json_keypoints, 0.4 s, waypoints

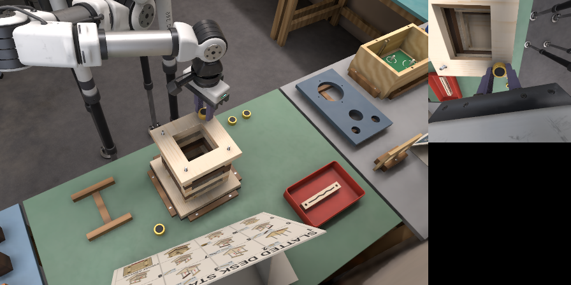R 544 48 207, 0 0 -100, -97 -24 0, 27. Base. Camera 980 -242 841, -45 34 -83, 53 84 6
{"arm": {"points": [544.5, 48.3, 326.9, 567.3, 54.0, 206.9, 521.5, 42.6, 206.9]}, "base": [0.0, 0.0, 0.000]}

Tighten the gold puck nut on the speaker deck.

{"arm": {"points": [544.4, 48.3, 327.0, 574.0, 57.4, 206.9, 514.6, 39.1, 207.0]}, "base": [0.1, 0.0, 0.000]}
